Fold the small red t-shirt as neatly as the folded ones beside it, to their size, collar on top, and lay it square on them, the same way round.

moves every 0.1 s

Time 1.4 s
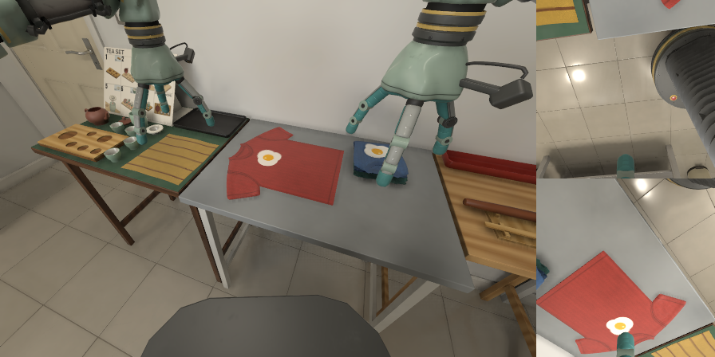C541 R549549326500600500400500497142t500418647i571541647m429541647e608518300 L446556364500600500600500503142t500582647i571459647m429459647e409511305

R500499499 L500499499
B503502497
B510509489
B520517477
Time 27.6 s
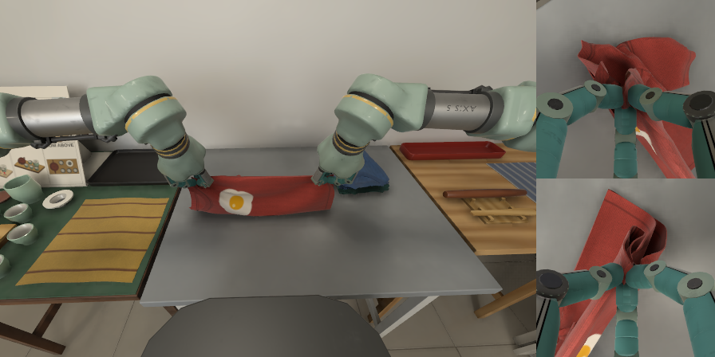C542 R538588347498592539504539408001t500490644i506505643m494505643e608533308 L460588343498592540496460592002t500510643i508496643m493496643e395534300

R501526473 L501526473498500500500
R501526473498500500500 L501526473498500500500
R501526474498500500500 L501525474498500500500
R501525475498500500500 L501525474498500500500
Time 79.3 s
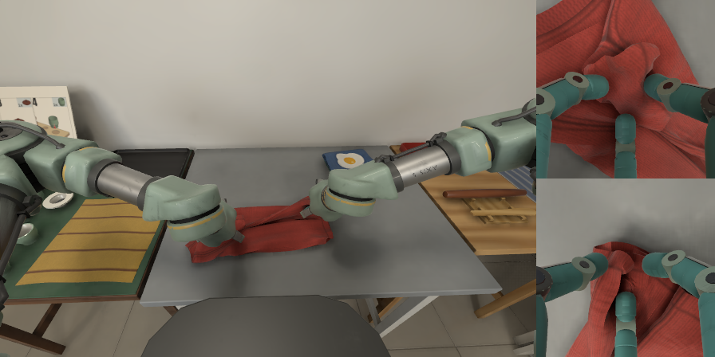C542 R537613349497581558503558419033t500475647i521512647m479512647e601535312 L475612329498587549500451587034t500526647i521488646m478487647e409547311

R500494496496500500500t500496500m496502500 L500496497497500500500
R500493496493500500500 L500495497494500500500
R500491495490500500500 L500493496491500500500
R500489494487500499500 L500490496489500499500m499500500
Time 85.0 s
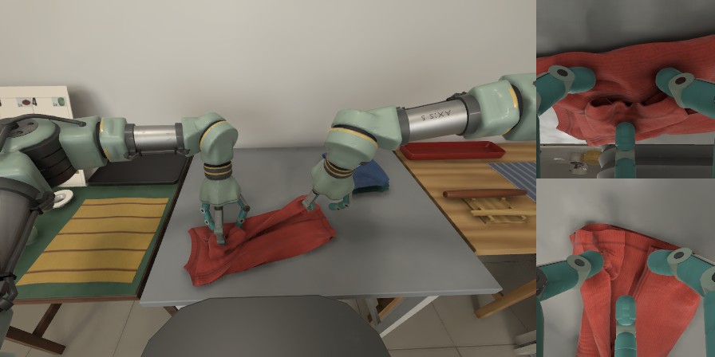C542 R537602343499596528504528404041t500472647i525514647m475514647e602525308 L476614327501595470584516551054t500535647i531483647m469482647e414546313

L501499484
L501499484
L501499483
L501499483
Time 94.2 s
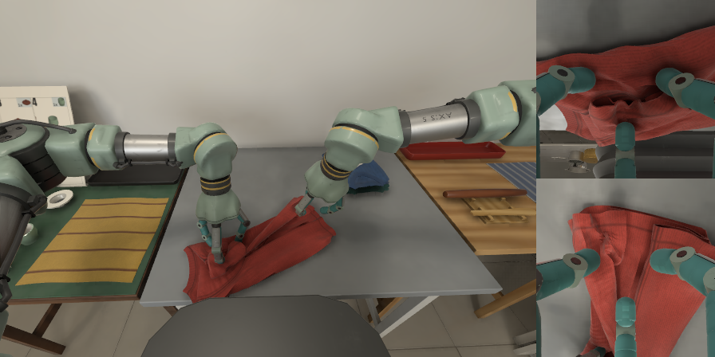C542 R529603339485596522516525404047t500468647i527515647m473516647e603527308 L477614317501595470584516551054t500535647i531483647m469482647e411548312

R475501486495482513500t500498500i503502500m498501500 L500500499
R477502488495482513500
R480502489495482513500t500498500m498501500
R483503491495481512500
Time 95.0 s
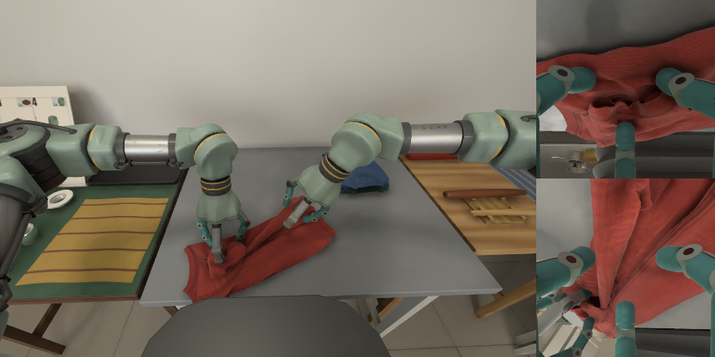C542 R519605334457590500546522414055t500465647i531518647m469518647e609540308 L477614317501595470584516551055t500536647i531483647m469482647e411548312

R498507498
R499510498
R499513498
R500515499 L499500499
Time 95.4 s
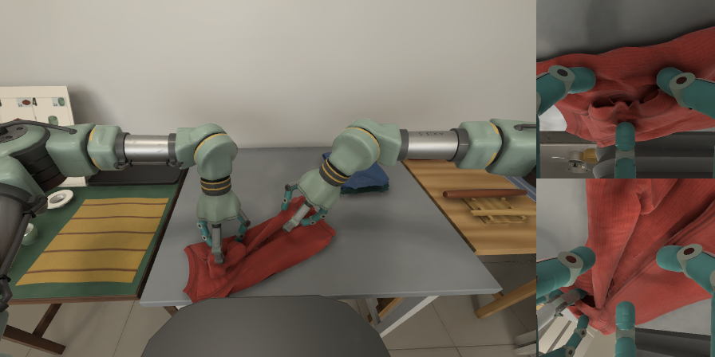C542 R518608333455589498548523415055t500465647i531518647m469518647e609543308 L477614317501595470584516551055t500536647i531483647m469482647e411548312

R500515499
R500511499
hold
hold
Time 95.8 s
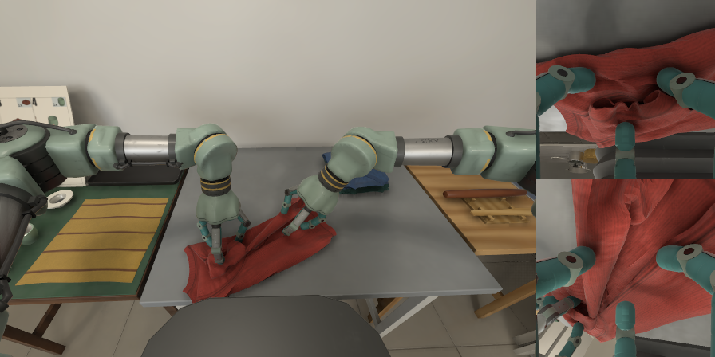C542 R518612333455589498548523415055t500465647i531518647m469518647e609546309 L477614317501595470584516551055t500536647i531483647m469482647e410548312

hold
Lt500500499
hold
L500499499500501500500
R500499498500499500500 L500499502500503500500
R500500497 L499499506500505500500t500500501
R501500496 L498499509500508500500
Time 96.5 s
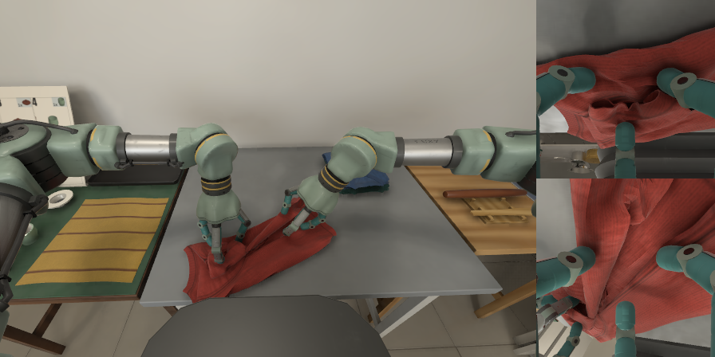C542 R519612333455589498548523415055t500465647i531518647m469518647e609546309 L477614317500595470585516549055t500536646i531483647m469482647e411548312

R502500495 L498498512500509500500
R502499495 L498498513500511500500
R502499494 L498498515500511500500
R501498494 L498499515500512500500
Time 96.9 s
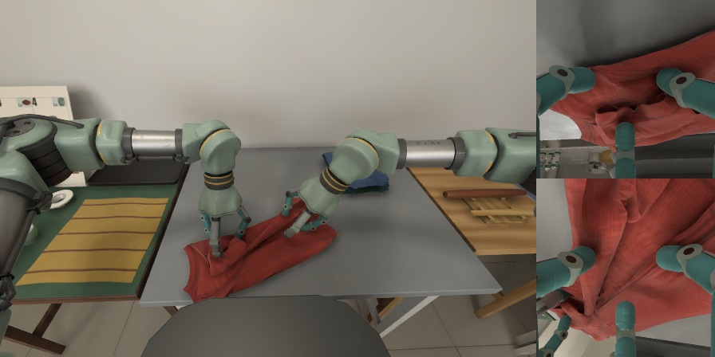C542 R519612332455589498549523416055t500465647i531518647m469518647e610546308 L476614321497595469590516540055t500536647i531483647m469482647e414546313

R501498494 L498499517500513500500
R501498494e501497499 L499499518500514500500
R500499493 L499499519500514500500
R500499493 L500499519500515500500
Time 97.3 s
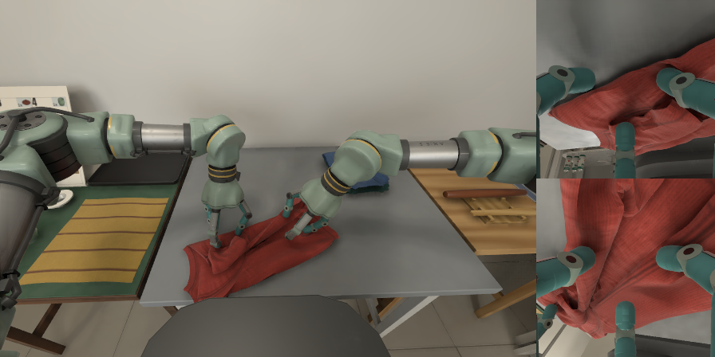C542 R520612331455589498549523416055t500465647i531518647m469518647e611545308 L475614327493595470595516527055t500536647i531483647m469482647e418544315

R499499492 L500499520501515500500
R498498493 L500498521501516500500
R498499492 L501498521501516500500
R497499492 L501499522500517500500
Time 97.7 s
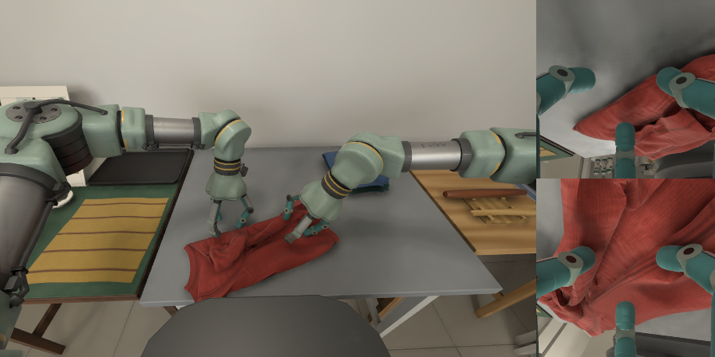C542 R519612329455589498549523416055t500465647i531518647m469518647e611545307 L475614334488595472598516511055t500536647i531483647m469482647e423541316

R496499491 L502499522500517500500
R495499492 L502499522500518500500
R494499492 L503498522501518500500
R492499492 L504499523501519500500
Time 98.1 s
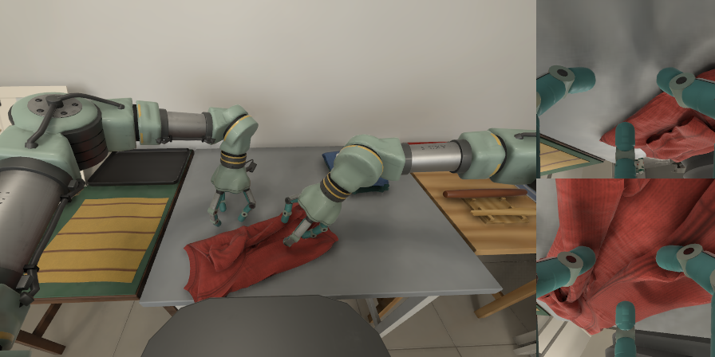C542 R518612326455589498549523416055t500465647i531518647m469518647e611545308 L476614341483595474599516493055t500536647i531483647m469482647e430539317

R492499492 L504499523501519500500
R491498492 L505499523500519500500
R490498493 L506499522500519500500
R489498493 L507498522500519500500
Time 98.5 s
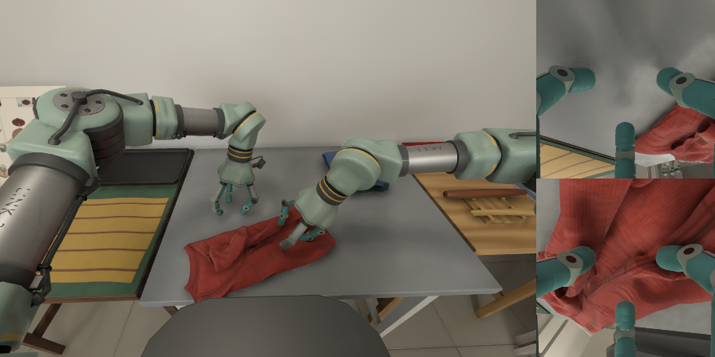C542 R516612324455589498549523416055t500465647i531518647m469518647e609545309 L477614348478595478595516473055t500536647i531483647m469482647e437538319

R488499493 L507498522501519500500
R487499493 L508498521501519500500
R486499494 L508499521501519500500
R485499495 L509499520500519500500
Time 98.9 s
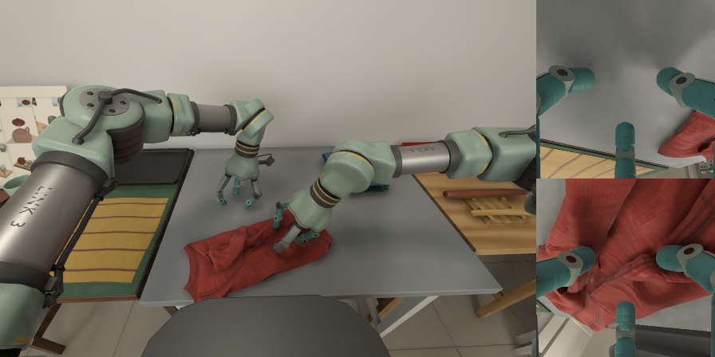C542 R512612323455589498549523416055t500465647i531518647m469518647e606545310 L480614356474595483588516455055t500536647i531483647m469482647e445538319

R485499496 L509499520500519500500
R484499496 L509499519500519500500
R484499497 L510498518500519500500
R483499498 L510498517500519500500
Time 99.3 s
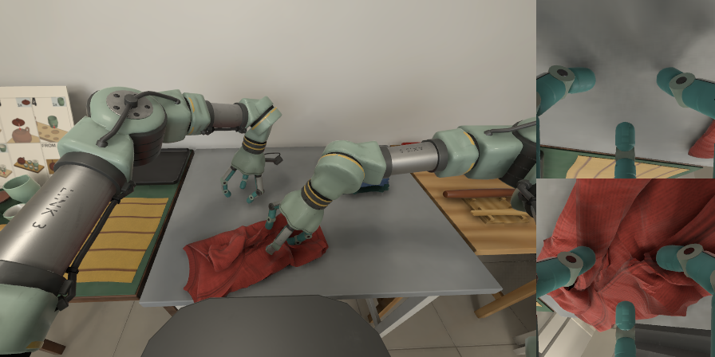C542 R508612322455589498549523416055t500465647i531518647m469518647e602545313 L483614362471595488577515438055t500536647i531483647m469482647e452539319

R482499499i500500499 L510498516500519500500
R482499499 L510499515501518500500
R482499499 L511499514501518500500
R482499499 L510499511501517500500
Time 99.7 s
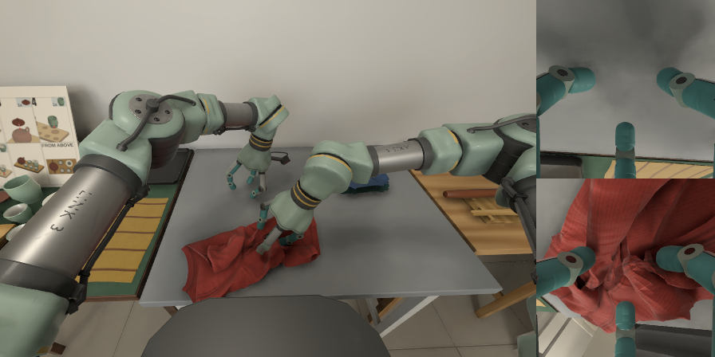C542 R503612322455589498549522416055t500465647i531518646m469518647e597545315 L486614368470595494563515424055t500536647i531483647m469482647e458540319

R482499498e482499508 L511499509500517500500
R483499496 L510499505500517500500
R483499494 L510499503500516500500
R483499494 L510499501500516499500
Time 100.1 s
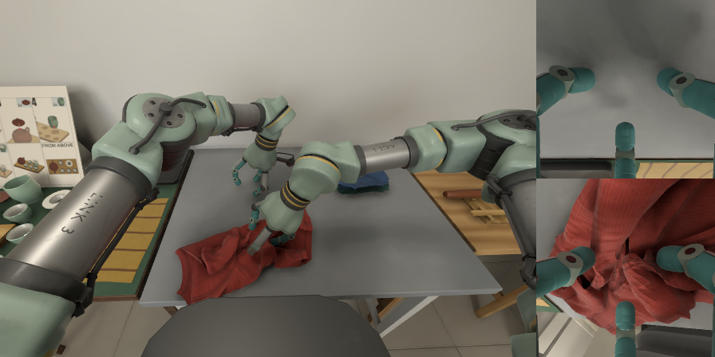C542 R498612321455589498549523416055t500465647i531518646m469518647e592545317 L489614370469595500549515414055t500536647i531483647m469482647e462541319

R483498494 L510498500500515499500
R484499495 L509498499500514499500
R484499496i499500501 L509498499500514500500
R485499497 L508499498500513500500
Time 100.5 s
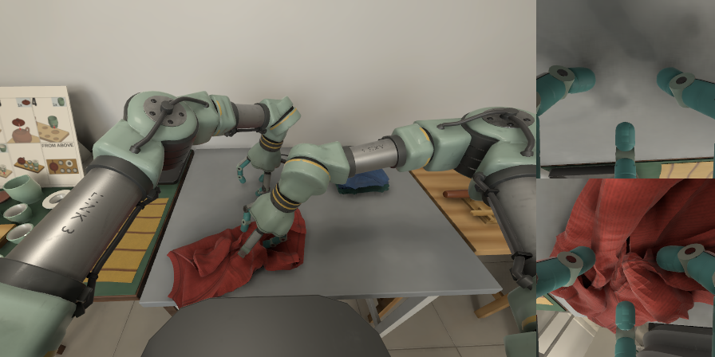C542 R493612320455589498549523416056t500465647i531518646m469518647e588545319 L493614371470595504535515407055t500536647i531483647m469482647e463540319

R486499497 L508499498500513500500
R487499498 L508499498501512500500
R487499498 L507498498501511500500
R488499498 L507498498500510500500
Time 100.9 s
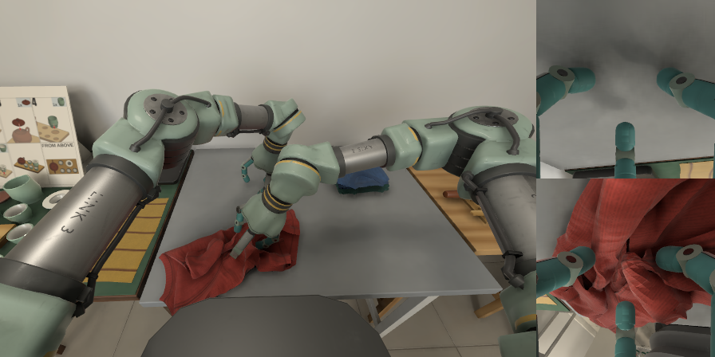C542 R489612319455589498549523416055t500465647i530518647m469518647e584545321 L495614371471595508522515404055t500536647i531483647m469482647e463539318

R489499498 L505498498500509500500
hold
Ri500500499 L502499498
hold
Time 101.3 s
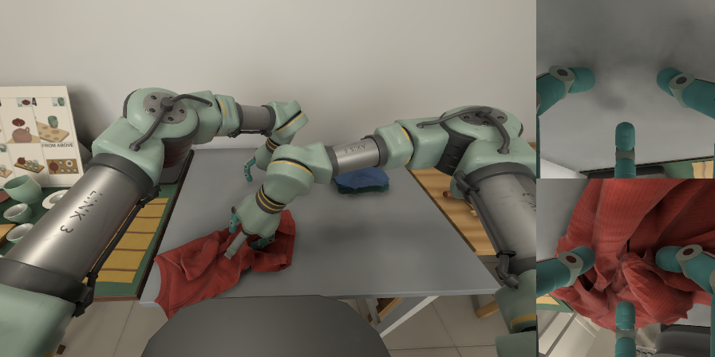C542 R486612319455589498549522416055t500465647i530518647m469518647e581545321 L497614371471595511515515402055t500536647i531483647m469482647e464539318

hold
Ri501500500
hold
L498498498
L497494499500495499500
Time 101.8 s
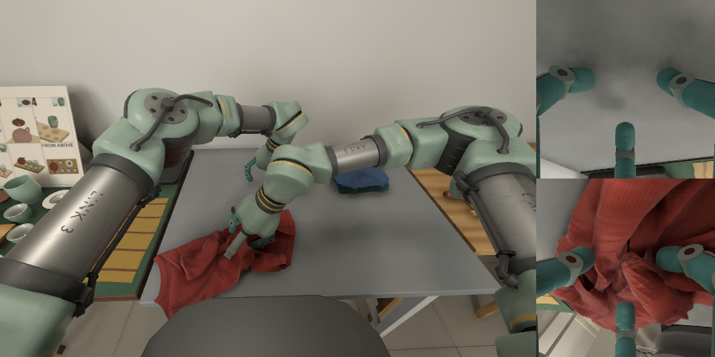C542 R486612319455589498549523416055t500465647i531518646m469518647e581545321 L497614371471595511514515402055t500536647i531483647m469482647e464539318

L495489501500490498500
L493484502499485496500
L492483502499483496500
L490483501499483496500
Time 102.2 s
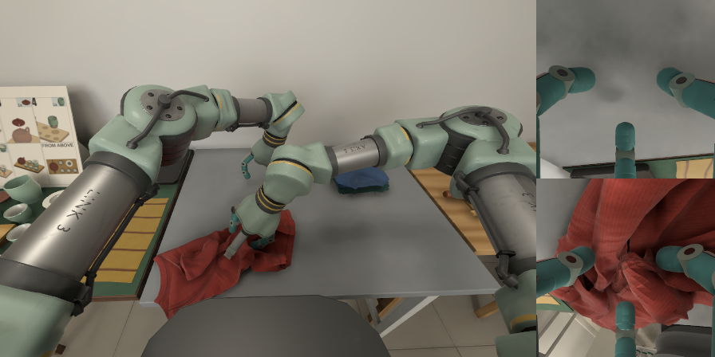C542 R486612319455589498549523416055t500465647i531518646m469518647e581545321 L495610372473596506529514405055t500536647i531483647m469482647e463538318

Ri500500501 L489483500499483496500
L487484499499483496500
L487484498499482496500
L486485497499482497500
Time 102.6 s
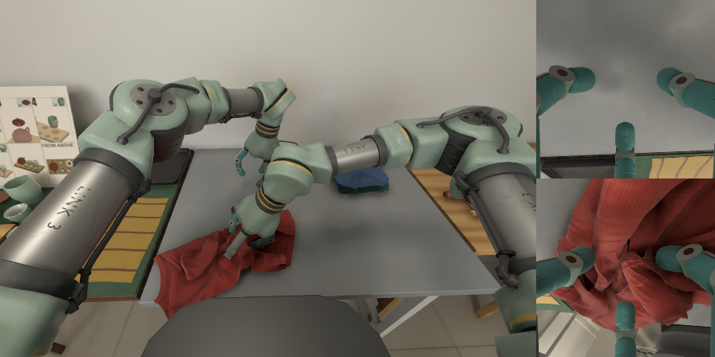C542 R486612319455589498549523416055t500465647i531518647m469518647e581545321 L492606372477597500546511412055t500536647i531483647m469482647e461536318

R499499499 L487485496499482497500
L486486495500481496500
L485486493501479496500
Ri501500500 L483486492502476496500
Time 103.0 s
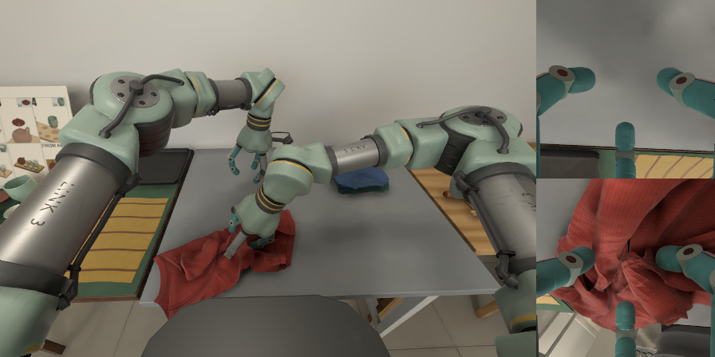C542 R486612319455589498549523416055t500465647i531518647m469518647e581545321 L488602370481598496564509424055t500536647i531483647m469482647e456534318

L480486490503475496500
L478486489504474496500
Ri501500500 L476486488504474496500
Ri500500499 L475487487504473495500
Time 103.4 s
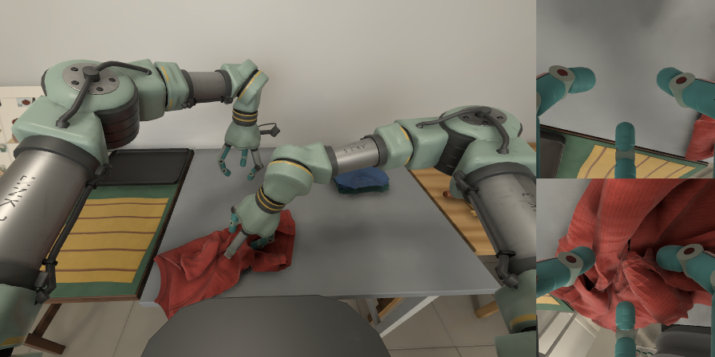C542 R486612319455589498549523416056t500465647i531518647m469518647e581545321 L482598368486599495582509444055t500536647i531483647m469482647e446530317

L473487487504473495500e458497496
L472487487504473495500
L471488486503473496500
L471489486503473496500
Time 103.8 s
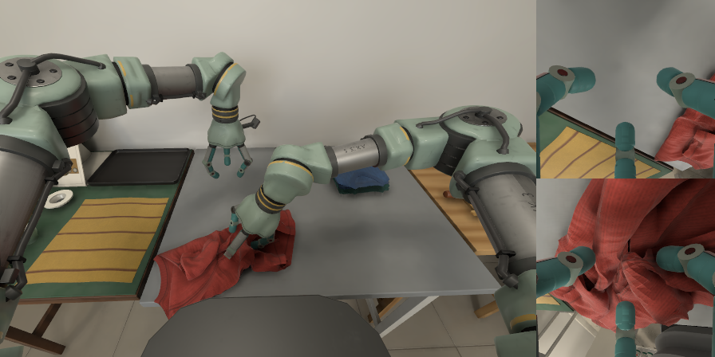C542 R486612319455589498549523416055t500465647i531518646m469518647e581545321 L474594364492600496595506470055t500536647i531483647m469482647e432528315

L472490486503473496500
L473491486504474496500
L474491487504474496500
L475492487503474496500
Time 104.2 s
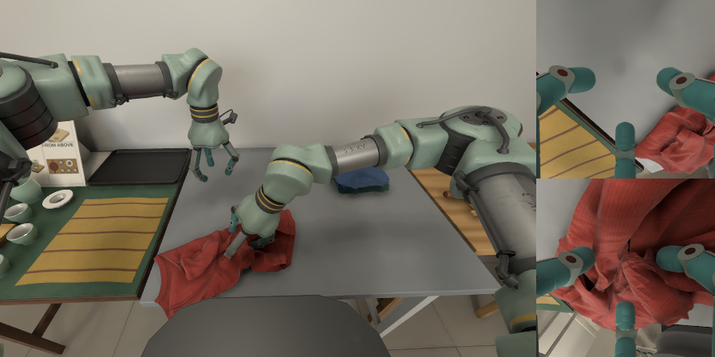C542 R486612319455589498549523416055t500465647i531518646m469518647e582545321 L466592360497600499600503498055t500536647i531483647m469482647e419527311

L476493488502475496500
Ri500501501 L478495487501476496500
L480495487500477496500
L481496485499478496500
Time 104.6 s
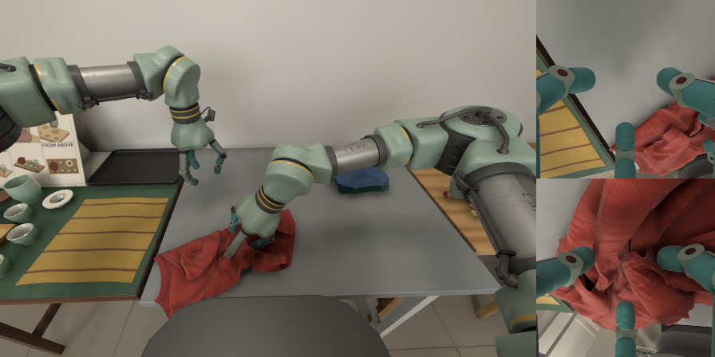C542 R486612319455589498549523416056t500465647i531519647m469518647e582545321 L459591357502600500597498524055t500536647i531483647m469482647e409528307

L482496483498478496500
L483496481498479496500
Ri500499500 L484496480498479497500
L486496479498479497500
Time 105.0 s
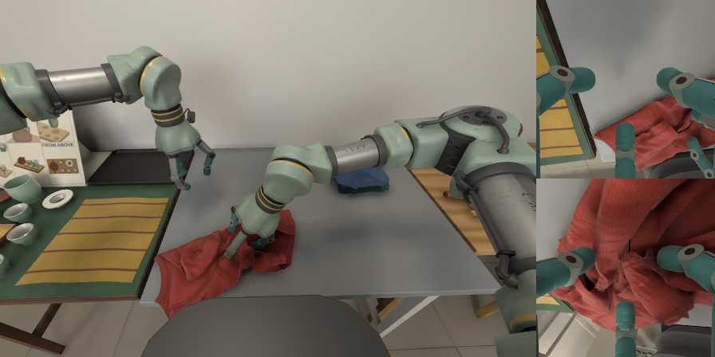C542 R486612319455589498549523416056t500465647i531518647m469518647e582545321 L454590351506600499589495545055t500536647i531483647m469482647e401529303

L487496477498479497500
L488497476498479496500
L488497475498479496500
L489498474498478496500
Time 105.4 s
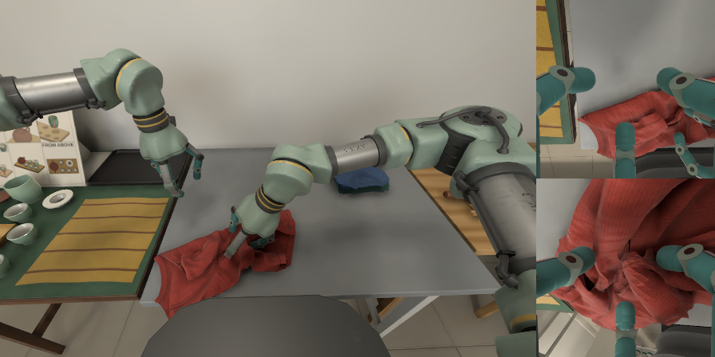C542 R486612319455589498549523416056t500465647i531518647m469518647e582545321 L450589344510599499577493564055t500536647i531483647m469482647e394530297

L490497473498478496500
L491497473498478496500
L491497472498479497500
L492498472498479497500
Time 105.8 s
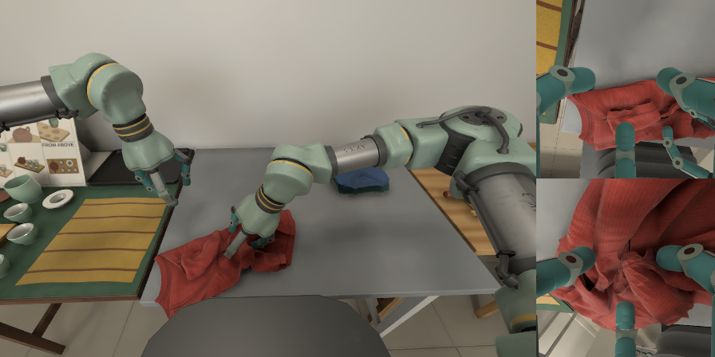C542 R486612319455589498549523416056t500465647i531518647m469518647e582545321 L447589336514599500559491580055t500536647i531483647m469482647e386533291

Ri499500499 L493498473498480497500
L495499480498485497500
hold
L500499494
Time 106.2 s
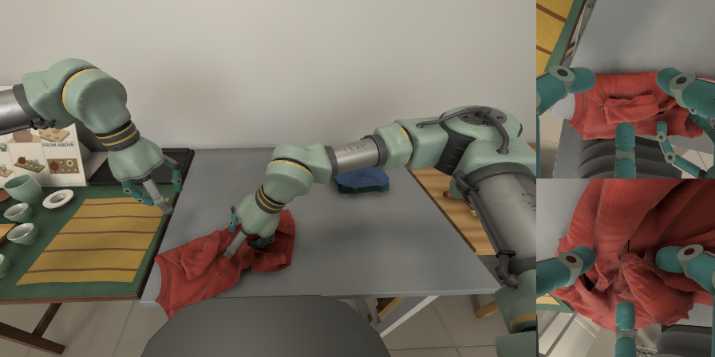C542 R486612319455589498549523416055t500465647i530518646m469518647e582545322 L446589331517599501546491588055t500536647i531483647m469482647e381535287

hold
hold
Ri500500501
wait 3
Ri501500500 L502498500
hold
hold
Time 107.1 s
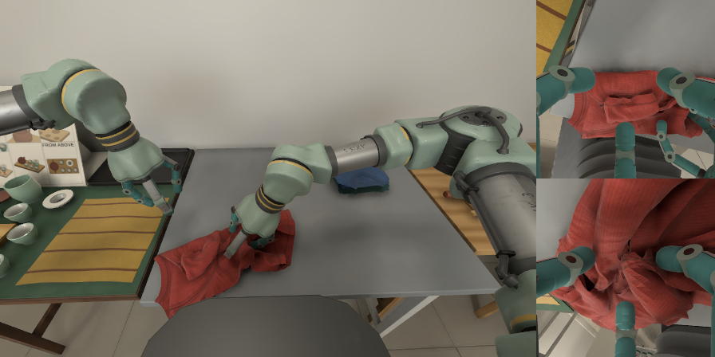C542 R486612319455589498549523416055t500465647i531518647m469518647e582545322 L446589330517599500546492589055t500536647i531483647m469482647e381535286

hold
hold
R502493498 L504500493499493500500t500501500i501499500m499500500
R503488498 L506502487498487500500t500502500i502499500m498499500
R505483498 L508504482498481499500
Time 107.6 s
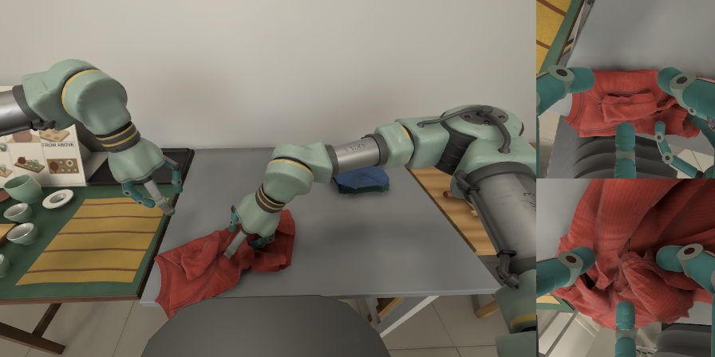C542 R487611319455589498549523416055t500465647i531518647m469518647e582544321 L447589329517599500541492591056t500537647i531482647m469482647e381535286

R506482498 L509504480497479499500t500502500i502499500m498499500
R507483499 L509505480497478499500
R507485500t500499500 L510505480497477499500t500502500i502499500m498499500
R507489501501498499500 L509506481497477499500t500501500i501499500
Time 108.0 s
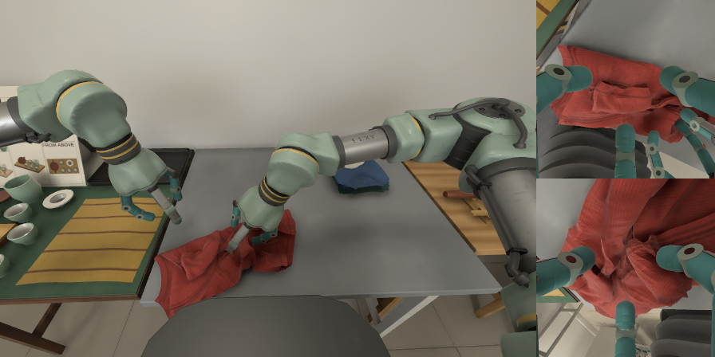C542 R488606319455589498549523416056t500465647i531518647m469518647e584541320 L449591324518598502520495598060t500539647i533481647m467481647e379537285

R507493501502495499500t500497500i502501500m498501500 L509506482497477499500t500502500i502499500
R508495502504490497500 L508506482497478499500
R510497503506487496500t500497500i503502500m497502500 L508506483497478498500t500502500i502499500m498499500
R512497505508484495500t500497500 L508507484497478498500
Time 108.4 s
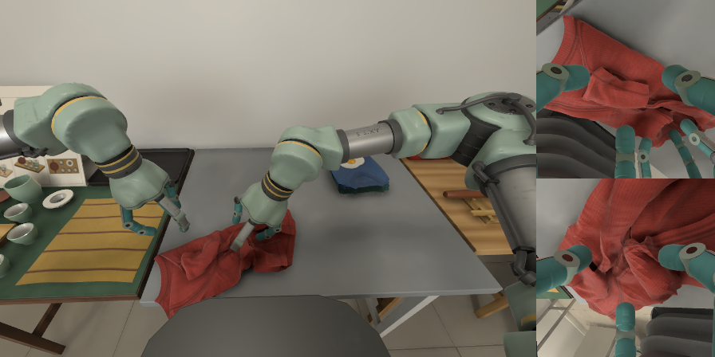C542 R490604320457590497555524420060t500462647i533519647m467519647e585539320 L451593319519598503496498600064t500541647i535480647m466480647e378539285

R513498505508483495500t500497500i503502500m497502500 L508508484497477498500t500502500i502499500m498499500
R515498506508483495500t500497500m497502500e501487497 L507508485497477499500
R516498507508483495500t500497500i503502500m497502500 L507508486497477499500t500502500i502499500m498499500
R517498508508483495500t500497500i503502500m497502500 L506508487496478499500
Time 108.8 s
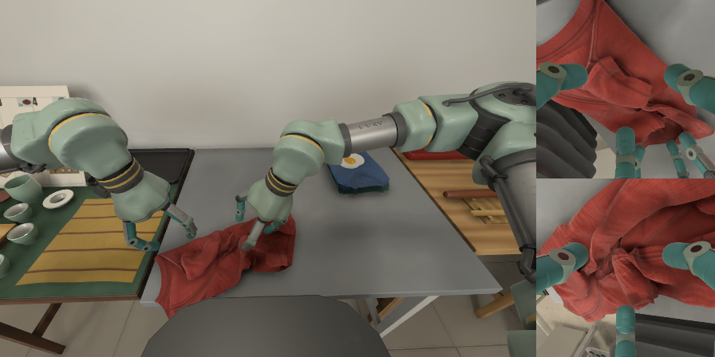C542 R495604322462593498570527434067t500458647i536521647m464521647e586535319 L454596314519598505472501596068t500542647i537479647m464479647e378542284

R517499508508483494500t500497500i503502500m497502500 L506508488496478499500t500502500i502499500m498499500
R516499507508483494500t500497500i503502500m497502500 L505509489496478499500
R515499507508482494500t500497500i503502500m497502500 L505509489497478499500t500502500i502499500m498499500
R514498506508482494500t500497500i503502500m497501500 L505509490497477499500
